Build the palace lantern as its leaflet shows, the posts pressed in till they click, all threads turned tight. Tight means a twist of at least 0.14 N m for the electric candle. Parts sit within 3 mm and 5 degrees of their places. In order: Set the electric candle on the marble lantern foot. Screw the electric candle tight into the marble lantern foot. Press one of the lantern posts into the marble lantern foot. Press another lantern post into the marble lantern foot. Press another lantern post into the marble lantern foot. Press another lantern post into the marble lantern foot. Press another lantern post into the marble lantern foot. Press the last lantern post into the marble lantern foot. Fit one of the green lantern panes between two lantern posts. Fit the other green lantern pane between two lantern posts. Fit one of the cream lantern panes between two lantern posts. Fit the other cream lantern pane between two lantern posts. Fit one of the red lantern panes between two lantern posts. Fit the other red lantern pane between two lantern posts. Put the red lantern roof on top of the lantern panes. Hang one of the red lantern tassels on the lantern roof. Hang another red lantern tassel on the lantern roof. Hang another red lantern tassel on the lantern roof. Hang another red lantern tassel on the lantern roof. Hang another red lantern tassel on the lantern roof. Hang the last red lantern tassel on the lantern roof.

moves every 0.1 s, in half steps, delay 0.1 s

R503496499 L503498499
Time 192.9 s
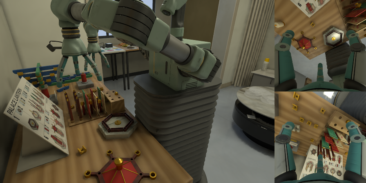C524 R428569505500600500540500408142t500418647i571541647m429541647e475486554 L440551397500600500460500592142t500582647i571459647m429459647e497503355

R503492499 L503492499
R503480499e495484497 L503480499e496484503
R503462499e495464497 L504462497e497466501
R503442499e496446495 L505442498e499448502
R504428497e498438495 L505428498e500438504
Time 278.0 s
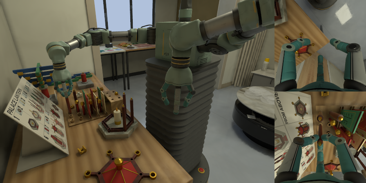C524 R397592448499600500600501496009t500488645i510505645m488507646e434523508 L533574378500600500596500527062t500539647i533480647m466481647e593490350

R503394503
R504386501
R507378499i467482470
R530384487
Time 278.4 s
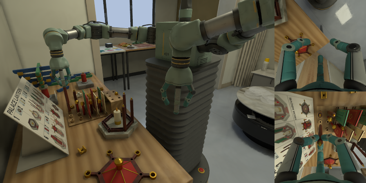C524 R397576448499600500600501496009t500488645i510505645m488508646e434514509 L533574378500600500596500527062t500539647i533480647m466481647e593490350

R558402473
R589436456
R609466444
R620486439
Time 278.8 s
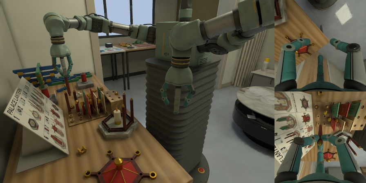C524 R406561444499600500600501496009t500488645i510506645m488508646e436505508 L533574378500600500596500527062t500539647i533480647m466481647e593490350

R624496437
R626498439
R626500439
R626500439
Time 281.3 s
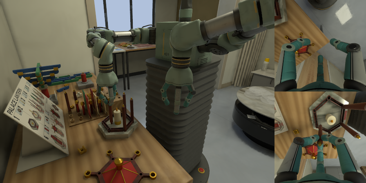C524 R464587413500600500600500495009t500488645i509506645m488507646e442521480 L533574378500600500596500527062t500539647i533480647m466481647e593490350

R484504487493500499500
R482508479
R484508479
R490508484
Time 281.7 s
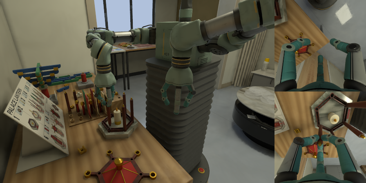C524 R462588410500600497600500495009t500488645i509506645m488507646e442522480 L533574378500600500596500527062t500539647i533480647m466481647e593490350

R496508493
R499510499
R500514503
R500520503
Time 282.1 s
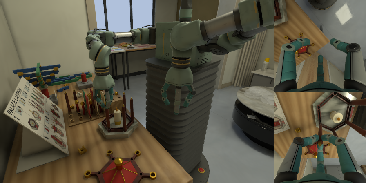C524 R461590409500600497600500495009t500488645i509506645m488507646e442523478 L533574378500600500596500527062t500539647i533480647m466481647e593490350

R500526503
R500530503i467483471m533479470
R501532504
R501524504
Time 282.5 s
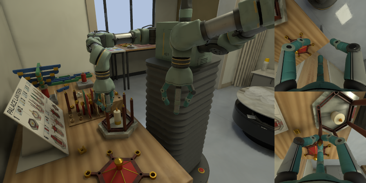C524 R461594408500600497600499495009t500488645i509506645m488507645e442526478 L533574378500600500596500527062t500539647i533480647m466481647e593490350

R501520504
R499504504
R499492504i468481471m534480471
R499488504
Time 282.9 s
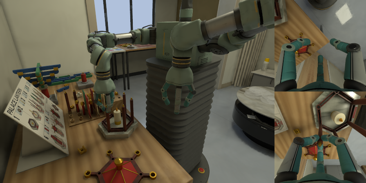C524 R461594408500600496600500495009t500488645i509506645m487507645e443527478 L534574378500600500596500527062t500539647i533480647m466481647e593490350

hold
hold
hold
R499492504t500521487i474485479m527484479
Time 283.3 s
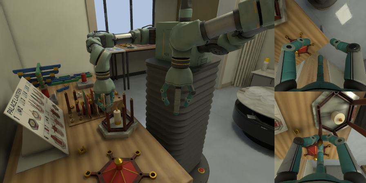C524 R461594408500600497600499495009t500488645i509506645m488508646e443526478 L533574378500600500596500527062t500539647i533480647m466481647e593490350

R499494504t500508496i490494494m510494494
R499490504t500499500i501500500m499500500
R499482504t500498500i502501500m499501500
R500458503t500497500i502501500m498501500
R497432506t500496500i503502500m498501500
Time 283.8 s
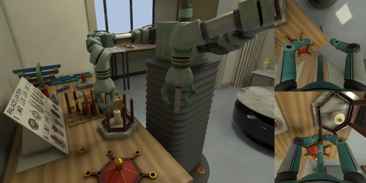C524 R461593409500600497600500495014t500487646i511507646m485509647e442526478 L533574378500600500596500527062t500539647i533480647m466481647e593490350

R483410520t500488500i512507500m491505499
R463404540500502500500t500489501i511506501m492504500
R440422564t500491501
R418450582503504500500
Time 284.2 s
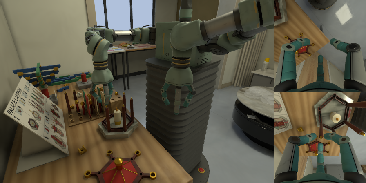C524 R458582410500600497600500495031t500477646i520511646m479513646e441518481 L533574378500600500596500527062t500539647i533480647m466481647e593490350

R406476595
R399490600503504500500i501501500
R399496602
R399498602500504500500
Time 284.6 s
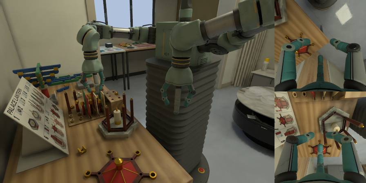C524 R445576424500600498600500493038t500473647i523513647m476514646e437513495 L533574378500600500596500527062t500539647i533480647m466481647e593490350

R400498601500504500500
R400498601501504501500
R400498601503504500500
R399498600503504500500
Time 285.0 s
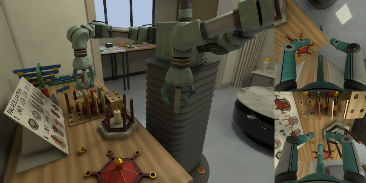C524 R429576439500600498600500491039t500473647i524514646m476514646e434513511 L533574378500600500596500527062t500539647i533480647m466481647e593491350

R400500601503504500500
R402504600501504501500
R407522594501504501500
R416544585501504501500
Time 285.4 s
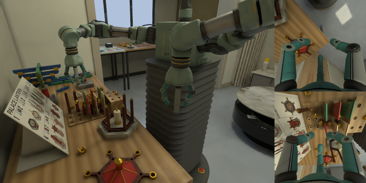C524 R413576455500600499599500489039t500473647i524514646m476514646e434513523 L533574378500600500596500527062t500539647i533480647m466481647e593490350

R440564561
R465570538
R486554517
R497530506
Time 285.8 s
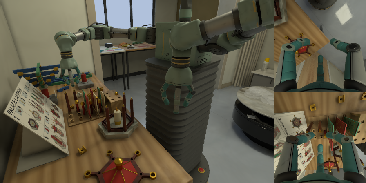C524 R401584466500600500599500487039t500473647i524514646m476514646e434518529 L533574378500600500596500527062t500539647i533480647m466481647e593491350

hold
hold
hold
hold
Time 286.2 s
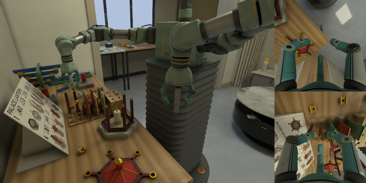C524 R400589466500600500599500487039t500473647i524514646m476514646e434520529 L533574378500600500596500527062t500539647i533480647m466481647e593490350

hold
hold
R504498499
hold
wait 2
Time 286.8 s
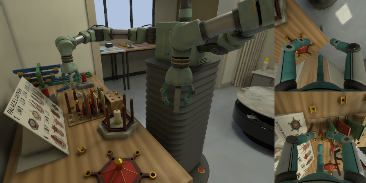C524 R401589466500600500599500487039t500473647i524514646m476514646e433520529 L533574378500600500596500527062t500539647i533480647m466481647e593490350

hold
R503526500500502500500t500505500i496498500m504498500
R503552500
R504562501t500505500i496497500m504498500
R504550501t500505500i496497500m504498500
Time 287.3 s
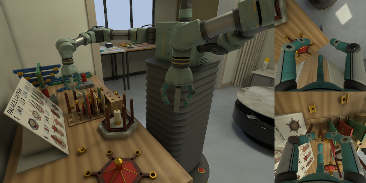C524 R401593466500600500599500486032t500477647i521512647m479512646e433522528 L533574378500600500596500527062t500539647i533480647m466481647e593490350

R503526500t500505500i496497500m504498500
Rt500505500i496498500m504497500
Rt500505500i496498500m504497500
Rt500505500i496498500m504497500
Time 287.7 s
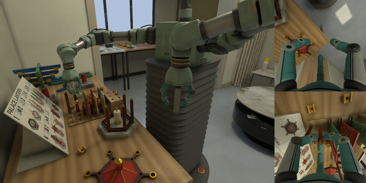C524 R401598466500600500599500486021t500483647i517509647m483510646e433525528 L533574378500600500596500527062t500539647i533480647m466481647e593490350

Rt500505500i496498500m504498500
R501494501t500505500i496497500m504498500
R501476501t500501500i498499500m502499500
R501452501t500511494i486492491m514492491
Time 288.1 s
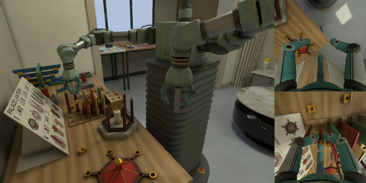C524 R401598466500600500599500486013t500487647i514508647m487508647e433525528 L533574378500600500596500527062t500539647i533480647m466481647e593490350

R501426501t500522486i472484479m527484479
R504406501t500529479i464480468m535480468
R504396501i466480469
R503390500m534480470
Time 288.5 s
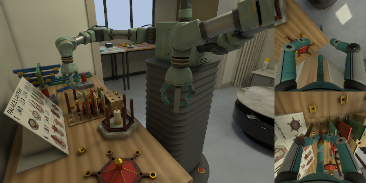C524 R401588466500600500599500486009t500490645i512507646m488507645e433521529 L533574378500600500596500527062t500539647i533480647m466481647e593490350

R503382500
R508376497t500526481
R534386486
R566408470
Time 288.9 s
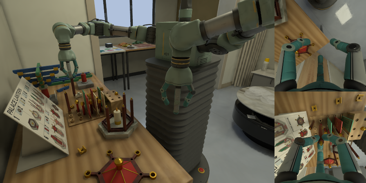C524 R401570466500600500599500486009t500490645i512507646m488507645e434511529 L533574378500600500596500527062t500539647i533480647m466481647e593490350

R599444454
R620470444
R627488440
R631496439
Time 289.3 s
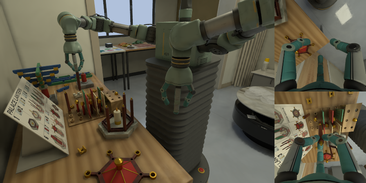C524 R416560459499600500599501486009t500490645i512507646m488507645e435505527 L533574378500600500596500527062t500539647i533480647m466481647e593490350

R630500440
R631502439
R630510440
R628522441
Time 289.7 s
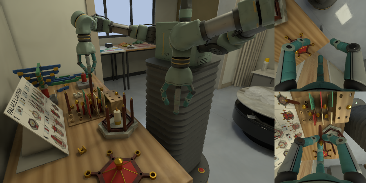C524 R436561449499600500599501486009t500490645i512507646m488507645e435505521 L533574378500600500596500527062t500539647i533480647m466481647e593490350

R620542444
R611560450
R592586459
R571602469e501568439
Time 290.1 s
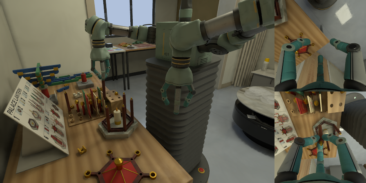C524 R454568440499600500599501486009t500490645i512507646m488507645e435509509 L533574378500600500596500527062t500539647i533480647m466481647e593490350

R547606481e500568460
R528596491
R513566499
hold
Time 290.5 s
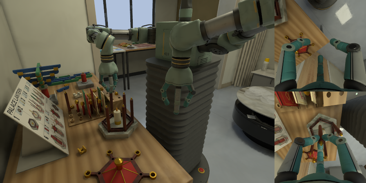C524 R462584436500600500599500486009t500490645i512507646m488507645e435519501 L533574378500600500596500527062t500539647i533480647m466481647e593490350

hold
hold
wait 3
R500498503
R499498504
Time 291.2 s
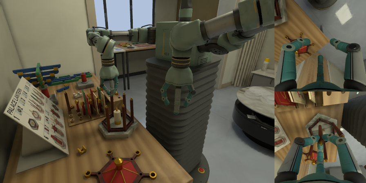C524 R462587436500600500599500486009t500490645i512507646m488507645e435522501 L533574378500600500596500527062t500539647i533480647m466481647e593490350

hold
hold
hold
hold
R492502514501500496500t500526482i465480469m534481470
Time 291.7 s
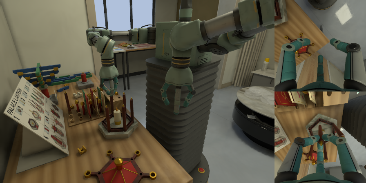C524 R462587436500600500599500486009t500490645i512507646m488507645e435522501 L533574378500600500596500527062t500539647i533480647m466481647e593490350

R483504526501500493500
R478508534
R479508533
R487508524
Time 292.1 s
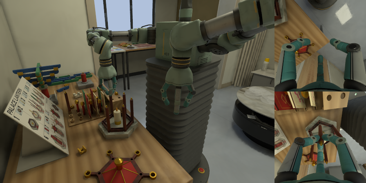C524 R460588440503600501599497486009t500490645i512507646m489507645e434523505 L533574378500600500596500527062t500539647i533480647m466481647e593490350

R494508514
R500510506
R501514501
R501520501
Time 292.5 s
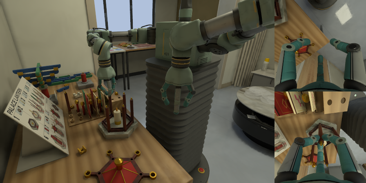C524 R458590442503600501599497486009t500490645i512507646m489507645e434524508 L533574378500600500596500527062t500539647i533480647m466481647e593490350

R501526501
R501530501
R501532501
R501524501
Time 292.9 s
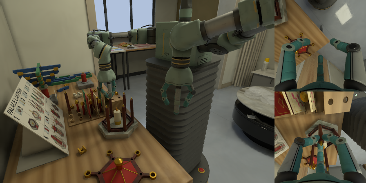C524 R458594441503600501599497486009t500490645i512507646m489507645e434526507 L533574378500600500596500527062t500539647i533480647m466481647e593490350

R501520504
R501504504t500526481i466480470
R500492503
R500490503
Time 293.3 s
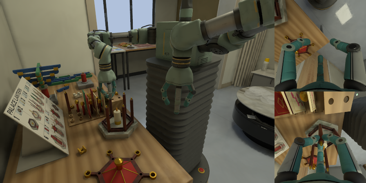C524 R458594442503600500599497486009t500490645i512507645m489507645e434527507 L534574378500600500596500527062t500539647i533480647m466481647e593490350

R500490503
hold
hold
hold
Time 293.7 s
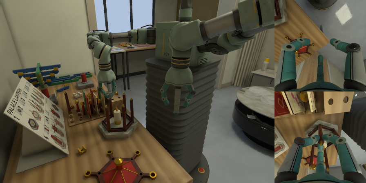C524 R458594442503600501599497486009t500490645i512507646m489507645e434526507 L533574378500600500596500527062t500539647i533480647m466481647e593490350

hold
R500494503t500514492i481489488m519489488
Rt500499500i499500500m501500500
R500490503t500498500i501501500m499501500
R500482503t500498500i502501500m498501500
R501460501t500497499i502501499m498501499
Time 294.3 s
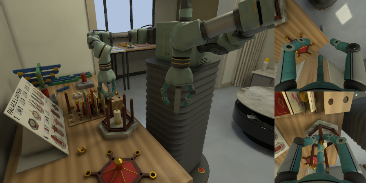C524 R458593442503600500599497486013t500488645i513508647m487508646e434526508 L533574378500600500596500527062t500539647i533480647m466481647e593490350

R497436503t500491500i506503499m494503499
R479412507t500487501i510505500m489506500
R453406516t500489502i508504501m492504501
R421422526t500493501
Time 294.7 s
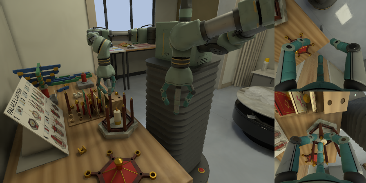C524 R457586442503600501599497486027t500480645i519511646m481511646e434521508 L533574378500600500596500527062t500539647i533480647m466481647e593490350

R394450533
R376476537501500501500
R369490539500500503500
R367496540
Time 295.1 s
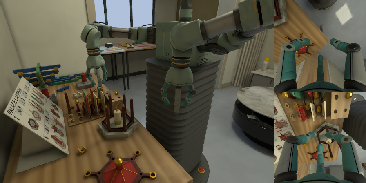C524 R443576446503600500599497486038t500473646i523513647m477514647e433514516 L533574378500600500596500527062t500539647i533480647m466481647e593490350

R367498540
R367498540
R367498540500500503500
R367500540
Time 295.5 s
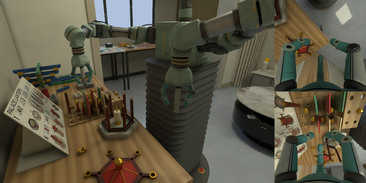C524 R422576452502600500599498486038t500473646i523513647m477514647e433513521 L533574378500600500596500527062t500539647i533480647m466481647e593490350

R369504539
R377524536499500504500
R391546533
R422566524
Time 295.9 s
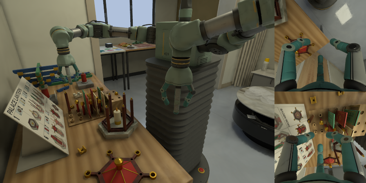C524 R401577457502600500599498486038t500473646i523513647m477514647e433514520 L533574378500600500596500527062t500539647i533480647m466481647e593490350

R456572516
R483554506
R497530503500500503500
hold
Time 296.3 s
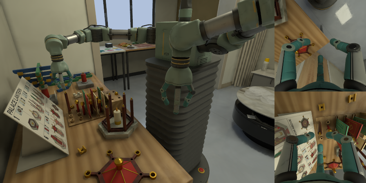C524 R390587460501600500599499486038t500473646i523513647m477514647e433520517 L533574378500600500596500527062t500539647i533480647m466481647e593490350

hold
hold
hold
hold
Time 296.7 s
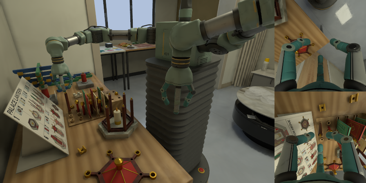C524 R390589460500600500599500486038t500473646i523513647m477514647e433521517 L533574378500600500596500527062t500539647i533480647m466481647e593490350

hold
R503496500
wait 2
R504526501t500504500i495497500m504498500
R506554500
R506564500t500504500i495497500m504497500
R503548500t500504500i495497500m504497500
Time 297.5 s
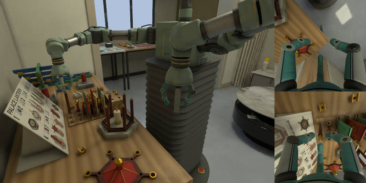C524 R390592460500600500599500486032t500476646i520512647m479512647e433523516 L533574378500600500596500527062t500539647i533480647m466481647e593490350

R501526501t500504500i495497500m504497500
Rt500504500i495497500m505498500
Rt500504500i495497500m505498500
Rt500504500i495497500m505498500
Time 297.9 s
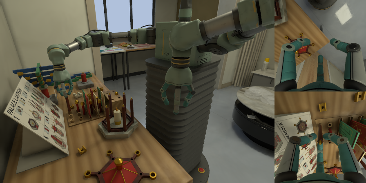C524 R390599460500600500599500486021t500480646i515509647m483509647e433527516 L533574378500600500596500527062t500539647i533480647m466481647e593490350

Rt500504500i495497499m505497500
R503494500t500504500i495497499m505497500
R503476500t500505498i492496496m507496496
R503452500t500516491i478488485m521488485
